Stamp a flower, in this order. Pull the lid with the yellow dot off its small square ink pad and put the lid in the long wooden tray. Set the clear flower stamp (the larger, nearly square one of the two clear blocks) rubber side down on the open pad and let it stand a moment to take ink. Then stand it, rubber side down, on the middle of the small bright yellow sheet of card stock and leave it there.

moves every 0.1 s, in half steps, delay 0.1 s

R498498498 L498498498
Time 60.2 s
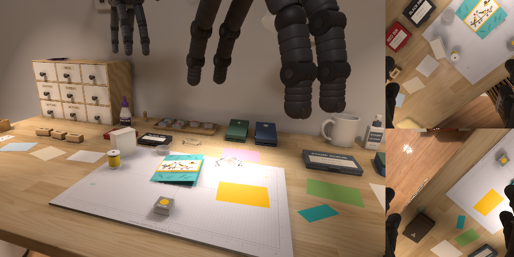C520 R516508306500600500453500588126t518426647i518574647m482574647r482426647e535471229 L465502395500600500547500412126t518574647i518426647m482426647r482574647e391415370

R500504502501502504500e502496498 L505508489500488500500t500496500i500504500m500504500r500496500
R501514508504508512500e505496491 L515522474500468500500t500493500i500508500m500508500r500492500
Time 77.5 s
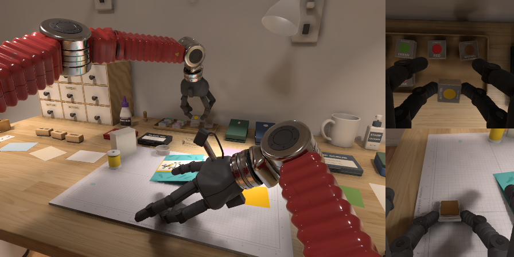C520 R492567342419553525530500596126t518426647i518574647m482521650r482479650e535558248 L507557457512590542596501471052t518534646i518466646m482478650r482522650e433501385

hold
hold
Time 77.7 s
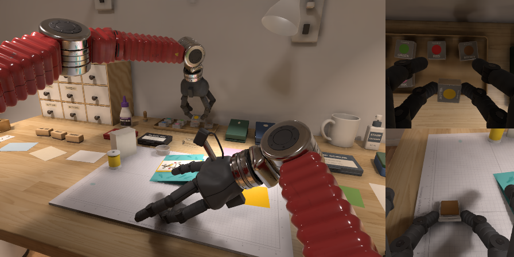C520 R492567342419553525530500596126t518426647i518574647m482521650r482479650e535558248 L507557457512590542596500471052t518534646i518466646m482478650r482522650e433501385

Rm500491498r500509498 L500512502
Rm500497499r500503499 L501528506
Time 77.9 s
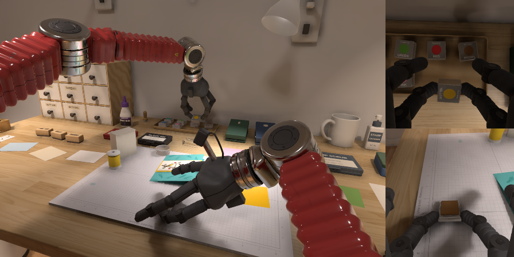C520 R492567342419553525530500596126t518426647i518574647m482521650r482479650e535558248 L507557457513590542596500472052t518534646i518466646m482478650r482522650e432501385

Rm500501500r500499500 L501534508
Rt500499500 L503532508
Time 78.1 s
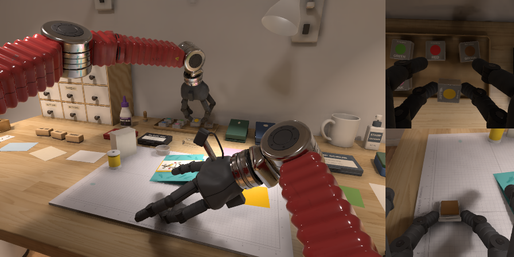C520 R492567342419553525530500596126t518426647i518574647m482521650r482478650e535558248 L507561458512590542596500472052t518534646i518466646m482478650r482522650e433502386

Rt500498500m500501500r500499500 L503524510
Rm500501500r500499500 L502520512
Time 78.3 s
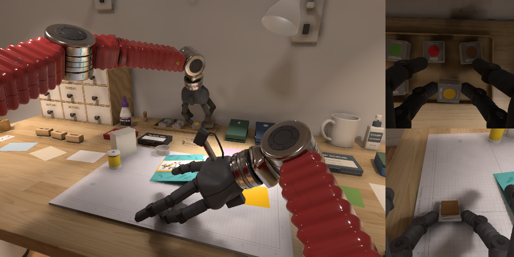C520 R492567342419553525530500596126t518425646i518574647m482522650r482477650e535558248 L508565460512590542596500472052t518534646i518466646m482478650r482522650e435505386

Rm500503499r500497499 L501512510
Rt500498500m500507498r500493498 L501508506
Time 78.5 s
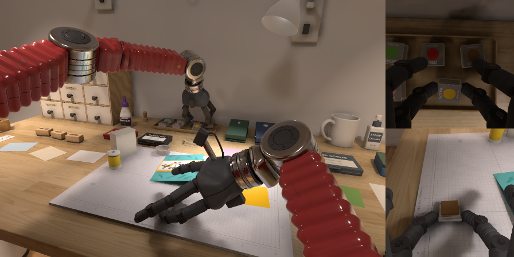C520 R492567342419553525530500596126t518424646i518574647m482523650r482477650e535558248 L508567461512590542596500472052t518534646i518466646m482478650r482522650e436506386

Rt500499500m500513497r500486497 L501502504
Rt500501500m500520496r500479496
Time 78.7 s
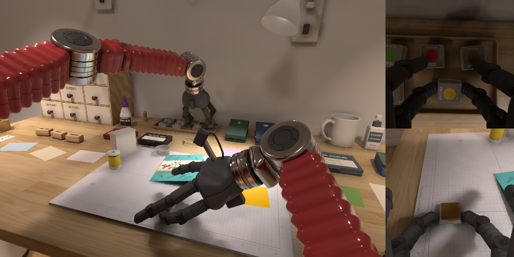C520 R492567342419553525530500596126t518422646i518574647m482526648r482474648e535558248 L508568461512590542596500472052t518534646i518466646m482478650r482522650e436506386

Rm500520498r500480498
Rm500520500r500481500
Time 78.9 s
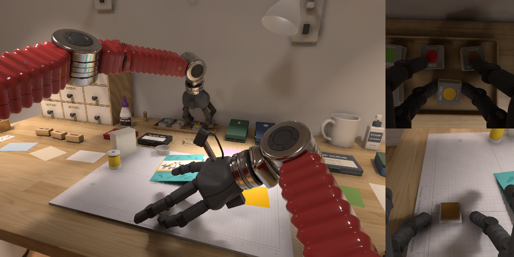C520 R492567342419553525530500596126t518424647i518574647m482537646r482462646e535558248 L508568461513590542596500472052t518534646i518466646m482478650r482522650e437507386

Rm500519501r500482501
Rm500516501r500484501
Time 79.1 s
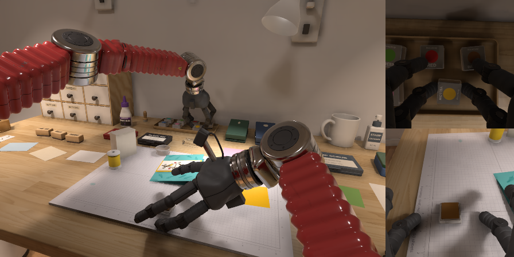C520 R492567342419553525530500596126t518424647i518574647m482552647r482448647e535558248 L508568461512590542596500472052t518534646i518466646m482478650r482522650e437507386

Rt500501500m500514500r500486500 Lm500506499r500494499
Rt500502500m500512500r500488500 Lm500501500r500499500
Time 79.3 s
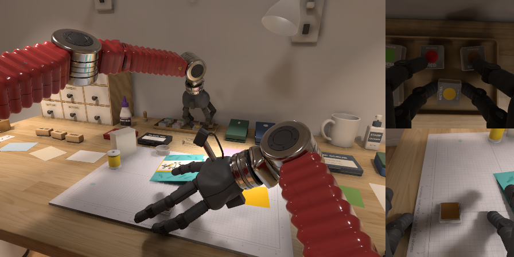C520 R492567342419553525530500596126t518424647i518574647m482559647r482441647e535558248 L508568461512590542596500472052t518534646i518466646m482478650r482522650e437507386

Rm500512499r500488499 Lt500501500i500499500m500499500r500501500
Rm500509500r500491500
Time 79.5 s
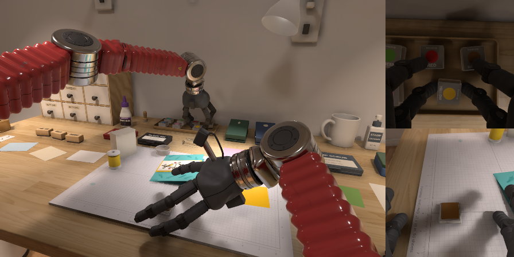C520 R492567342419553525530500596126t518426647i518574647m482567647r482433647e535558248 L508568461512590542596500472052t518534646i518466646m482478650r482522650e437507386

R498496498m500505500r500495500 Lt500502500i500498500m500499499r500501499
Rm500502500 Lt500502500i500498500r500501499
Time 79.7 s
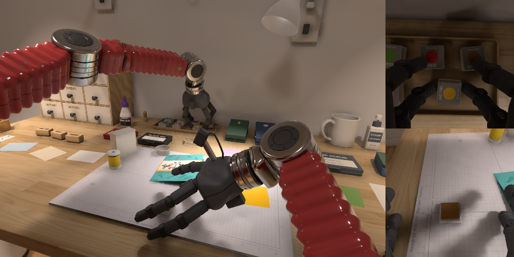C520 R492567342419553525530500596126t518426647i518574647m482574647r482426647e535558248 L508568461512590542596500472054t518535646i518465646m482477650r482523650e437507386

Lt500505500i500494500m500495499r500505499
Lt500508500i500491500m500492498r500508498
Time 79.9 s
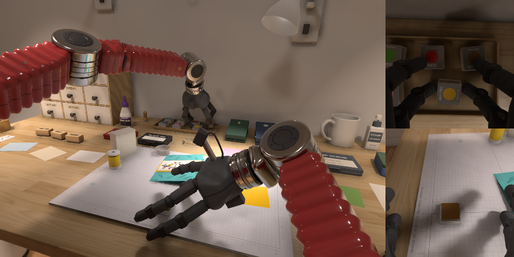C520 R492567342419553525530500596126t518426647i518574647m482574647r482426647e535558248 L508568461512590542596500472056t518536646i518464646m482476649r482524649e437507386

Lt500511500i500489500m500488498r500512498
Lt500508500m500488498r500512498
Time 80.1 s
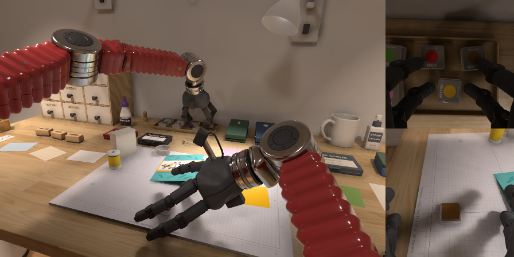C520 R492567342419553525530500596126t518426647i518574647m482574647r482426647e535558248 L508568461512590542596500472066t518541646i518459646m482472648r482528648e437507386

Lt500504500i500496500m500488499r500512499
Lt500499500i500499500
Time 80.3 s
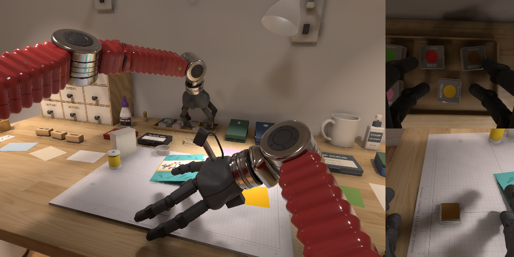C520 R492567342419553525530500596126t518426647i518574647m482574647r482426647e535558248 L508568461512590542596500472077t518546646i518454646m482464647r482536647e437507386

Li500502500m500496500r500504500
Lt500497500i500503500
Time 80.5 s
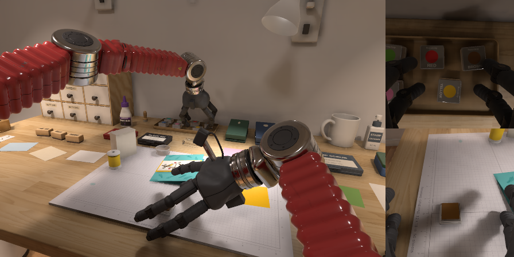C520 R492567342419553525530500596126t518426647i518574647m482574647r482426647e535558248 L508568461512590542596500472076t518546646i518453646m482459647r482541647e437507386

Lt500497500
Lt500497500i500503500
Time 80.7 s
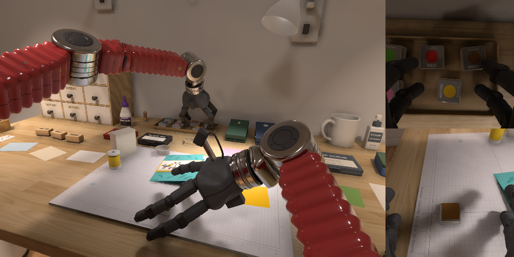C520 R492567342419553525530500596126t518426647i518574647m482574647r482426647e535558248 L508568461512590542596500472072t518544646i518456646m482459647r482541647e437507386

Lt500497500i500503500
R510486497 L497482494t500503500i500498500m500495500r500505500
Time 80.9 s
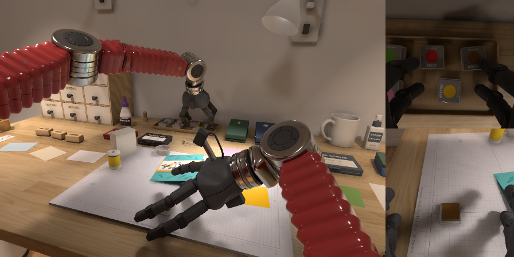C520 R492567342419553525530500596126t518426647i518574647m482574647r482426647e535558248 L508568461512590542596500472070t518543646i518456646m482459647r482541647e437507386

R527468490 L496454488
R547452477 L498434470498504502500e483472496
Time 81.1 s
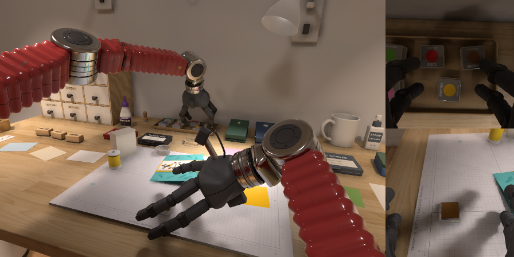C520 R495564341419553525530500596126t518426647i518574647m482574647r482426647e536557248 L508564460512590542596500471073t518544647i518456647m482456647r482544647e436504386

R560448465 L504438445493510505500e483472496
R569452456 L513460421487514510500e491476495
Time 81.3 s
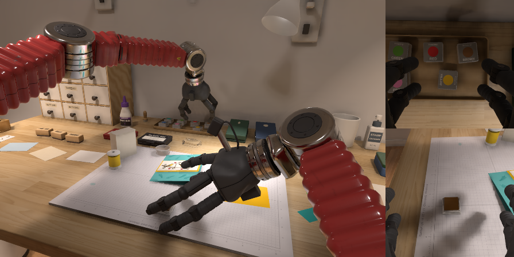C520 R501560338419553525530500595126t518426647i518574647m482574647r482426647e539554246 L509558455512591540595501468075t518546646i518455646m482454647r482546647e433502385

R574452449 L521478406486518512500
R573458443 L524494400484522514500
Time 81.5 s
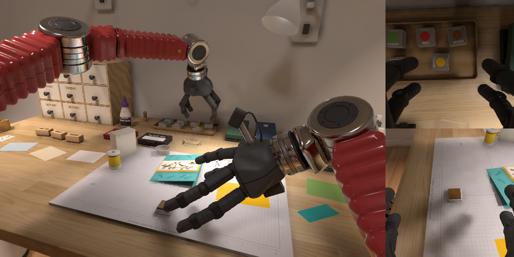C520 R506556334419553525530500595126t518426647i518574647m482574647r482426647e541552244 L510555448511593536593503464075t518546646i518454646m482454647r482546647e433500385

R573460445 L524498400482522515500
R569460446 L524498400482522513500
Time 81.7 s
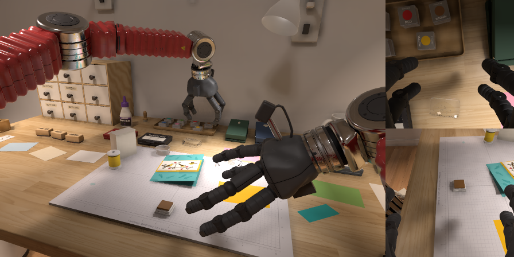C520 R515552328419553525530500595126t518426647i518574647m482574647r482426647e544550240 L513556437509595530590505456075t518546646i518454646m482454647r482546647e433498384

R569460446 L524496400481522511500
R569460446 L524498398481522511500e517498494
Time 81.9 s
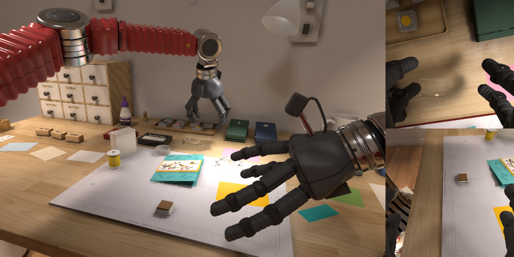C520 R524547321419553525530500595126t518426647i518574647m482574647r482426647e548547234 L516556424506597521585506447075t518546646i518454646m482454647r482546647e435495383

R564462451 L524498398481524509500
R555468458e517472475 L522500400481524509500
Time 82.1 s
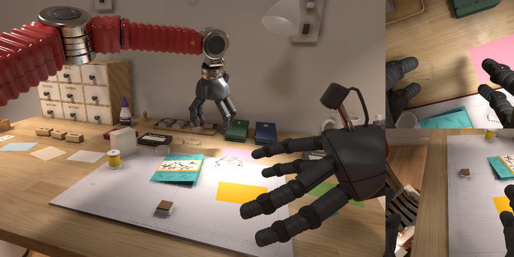C520 R529544317419553525530500595126t518426647i518574647m482574647r482426647e549545233 L518556416505599516581506442075t518546646i518454646m482454647r482546647e436495382

R544472466 L524498400481522509500
R529482476 L523504404483520506500
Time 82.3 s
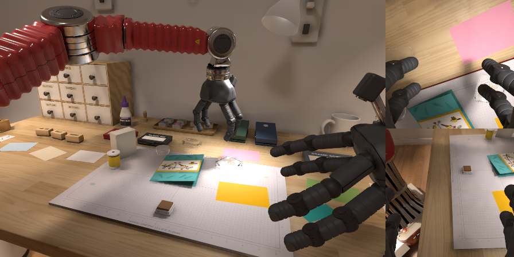C520 R536540312419553525530500595126t518426647i518574647m482574647r482426647e551541229 L521556402502600508574504433075t518546646i518454646m482454647r482546647e440495381

R511490488 L520514414484516504500
L515524431488510504500
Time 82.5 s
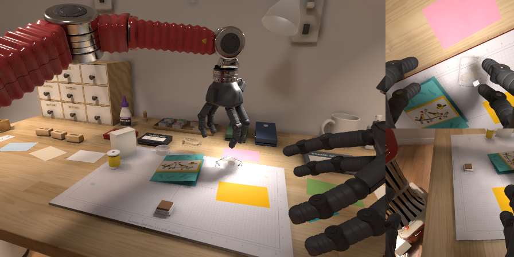C520 R538539311419553525530500595126t518426647i518574647m482574647r482426647e551541229 L524558393501600502570501429075t518546646i518454646m482454647r482546647e442494380

L511532448
L506528469498502500500
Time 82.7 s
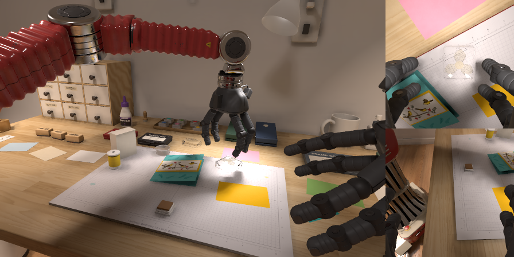C520 R538539311419553525530500596126t518426647i518574647m482574647r482426647e552541229 L525561387500600500569500427075t518546646i518454646m482454647r482546647e444495379

R498498500 L502514486
hold
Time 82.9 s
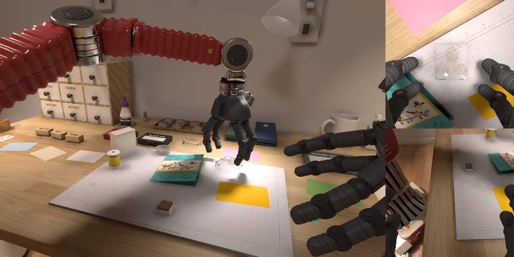C520 R538539311419553525530500596126t518426647i518574647m482574647r482426647e552541229 L526563386500600500568500427075t518546646i518454646m482454647r482546647e444495380

hold
hold
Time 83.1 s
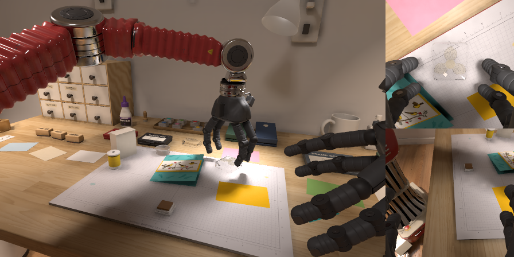C520 R538540311419553525530500596126t518426647i518574647m482574647r482426647e552541229 L526563386500600500568500427075t518546646i518454646m482454647r482546647e444496380

L505502503
L509510507500498500500
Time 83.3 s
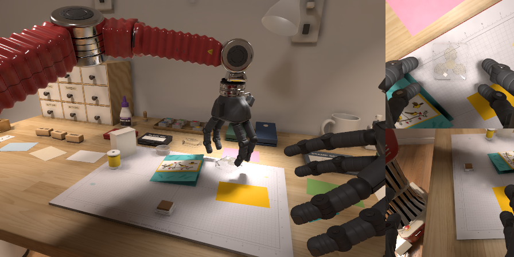C520 R538540311419553525530500596126t518426647i518574647m482574647r482426647e551541229 L526563386500600500568500427075t518546646i518454646m482454647r482546647e444496380

L507518507
L503522504
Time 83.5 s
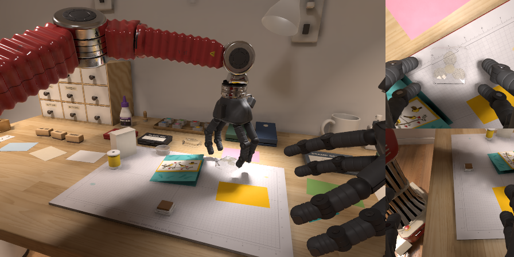C520 R538540311419553525530500596126t518426647i518574647m482574647r482426647e551541229 L527566387499600500569500427075t518546646i518454646m482454647r482546647e446497379

L498518500
L498514498
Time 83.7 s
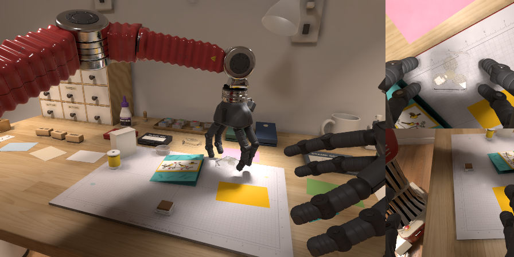C520 R538540311419553525530500596126t518426647i518574647m482574647r482426647e551541229 L527568387499600500569500427075t518546646i518454646m482454647r482546647e446497379

hold
hold
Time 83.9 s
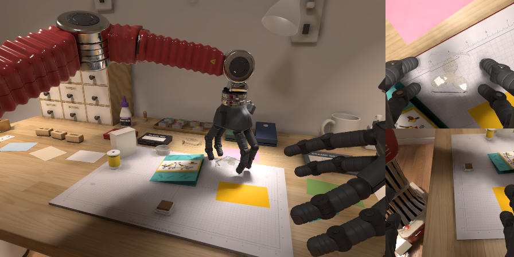C520 R538540311419553525530500596126t518426647i518574647m482574647r482426647e551541229 L527569387500600500569500427075t518546646i518454646m482454647r482546647e446498380

L498498500
hold
Lt500498500i500502500m500501500r500499500
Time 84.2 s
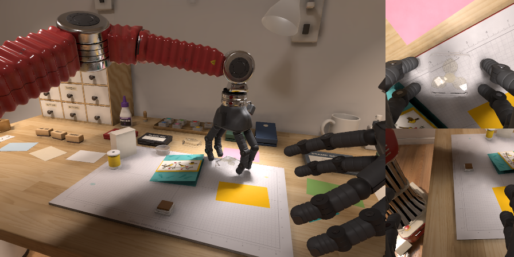C520 R538540311419553525530500596126t518426647i518574647m482574647r482426647e551541229 L527569387500600500569500427075t518546646i518454646m482454647r482546647e446498380

Lt500494500i500505500m500505500r500495500
Lt500491500i500509500m500508500r500492500
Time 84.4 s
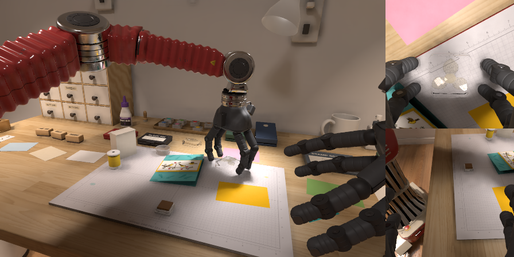C520 R538540311419553525530500596126t518426647i518574647m482574647r482426647e551541229 L527570387500600500569500427074t518545646i518455646m482454647r482546647e446498380

Lt500489500i500511500m500511500r500489500
Lt500489500i500512500m500512500r500488500
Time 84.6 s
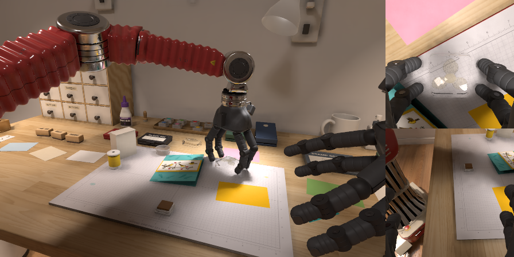C520 R538540311419553525530500596126t518426647i518574647m482574647r482426647e551541229 L527570387500600500569500427060t518537647i518462646m482461647r482539647e446498380

Lt500498500i500503500m500503500r500497500
Lt500494499i500509499m500509498r500491498
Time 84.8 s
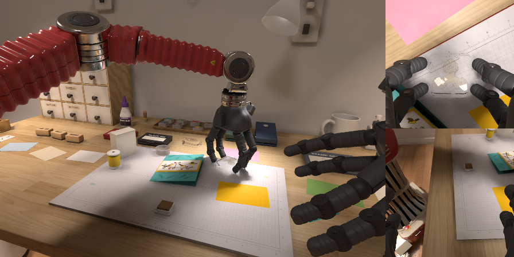C520 R538540311419553525530500596126t518426647i518574647m482574647r482426647e551541229 L527570387500600500569500427050t518532647i518467647m482467647r482534647e446498380

Lt500490498i500515497m500514497r500485497
Lt500487497i500519496m500518496r500482496
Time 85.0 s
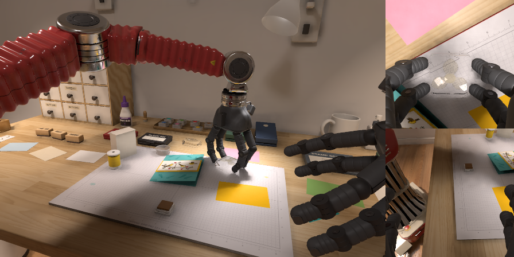C520 R538540311419553525530500596126t518426647i518574647m482574647r482426647e551541229 L527570387500600500569500427048t518532646i518468646m482468646r482532646e446498380

Li500517496
hold
hold
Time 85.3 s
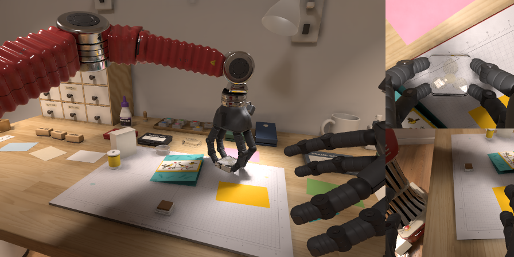C520 R538540311419553525530500596126t518426647i518574647m482574647r482426647e551541229 L527570387500600500569500427046t518531646i518469646m482469646r482531646e446498380

L493466493e488494502
L485438480
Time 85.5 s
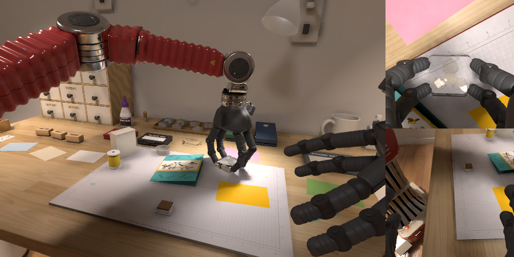C520 R538540311419553525530500596126t518426647i518574647m482574647r482426647e551541229 L527568386499600500569500427046t518531646i518469646m482469646r482531646e445498380

L465438454502500498500
L444462431
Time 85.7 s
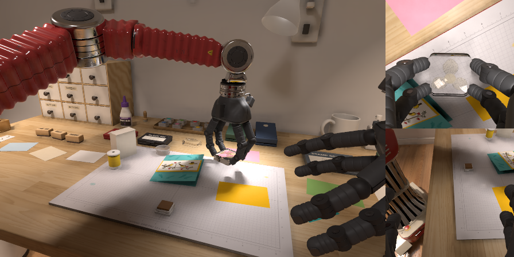C520 R538540311419553525530500596126t518426647i518574647m482574647r482426647e551540229 L525562384500600500569500427046t518531646i518469646m482469646r482531646e444496380

L432484421
L430492415e443490512
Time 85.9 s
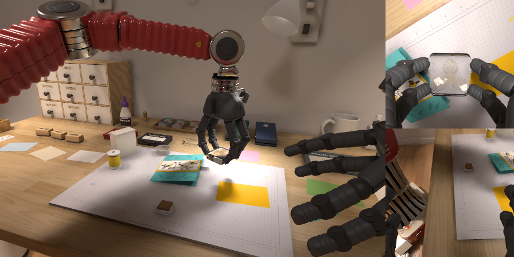C520 R538540311419553525530500596126t518426647i518574647m482574647r482426647e551540229 L519559376501600501569500427046t518531646i518469646m482469646r482531646e438493380

L429496411e449496511
L427496413
